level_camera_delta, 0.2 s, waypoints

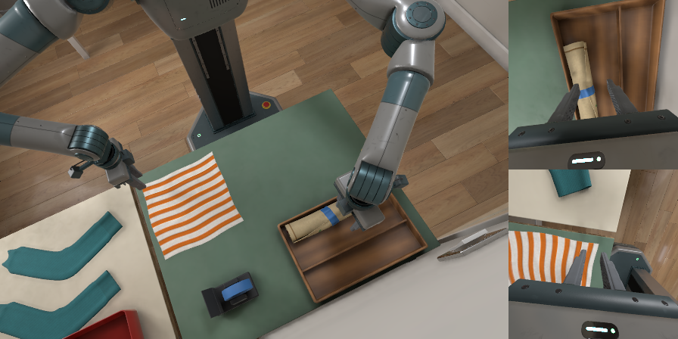R -457 865 335, 0 100 0, -42 0 91, 32. L 162 847 204, 0 100 0, 42 0 -91, 62. Base. Camera 1702, -10 92 38, 99 11 0

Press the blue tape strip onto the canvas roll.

R500500500 L470513512500501500460 B500500500
